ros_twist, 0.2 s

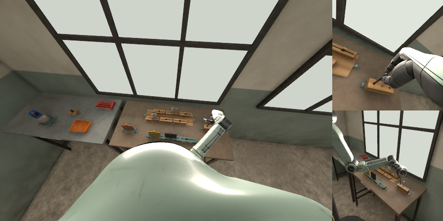R 462 -459 1000, 7 -5 -100, 84 -53 8, 1, tips 20 41 148, 21 69 150, 8 52 78, -13 51 69. Base. Camera 100 -14 1795, 55 -11 -83, -19 -98 0

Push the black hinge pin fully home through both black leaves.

twist: {linear: {x: -0.002, y: 0.088, z: 0.071}, angular: {x: -0.02, y: -0.01, z: 0.25}}
gripper: {position: 0.000}
thumb: {thumb_x: 0.000, thumb_y: 0.000, thumb_z: 0.000}
index: {index_x: 0.000, index_y: 0.000, index_z: 0.000}
middle: {middle_x: 0.000, middle_y: 0.003, middle_z: -0.007}
ring: {ring_x: 0.000, ring_y: 0.003, ring_z: -0.006}
cmd_vel: {linear: {x: 0.000, y: 0.000}, angular: {z: 0.00}}
